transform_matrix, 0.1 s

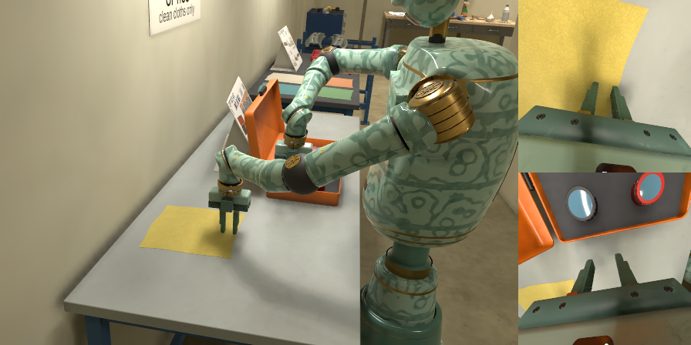R 364 -176 96, 0 0 -100, -100 -4 0, 38. L 509 33 13, -1 -1 -100, -100 -3 1, 24. Base. Camera 225 1215 726, 16 -90 -40, -98 -19 5
right matrix: 0.036 -0.999 0.001 0.364 -0.999 -0.036 -0.005 -0.176 0.005 -0.001 -1.000 0.096; gripper: 0.038
left matrix: 0.027 -1.000 -0.005 0.509 -1.000 -0.027 -0.007 0.033 0.007 0.005 -1.000 0.013; gripper: 0.024
base: 0.000 0.000 0.000

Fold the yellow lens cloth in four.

right matrix: 0.037 -0.999 0.003 0.366 -0.999 -0.037 0.000 -0.163 0.000 -0.003 -1.000 0.094
left matrix: 0.027 -1.000 -0.006 0.509 -1.000 -0.027 0.002 0.034 -0.002 0.006 -1.000 0.009
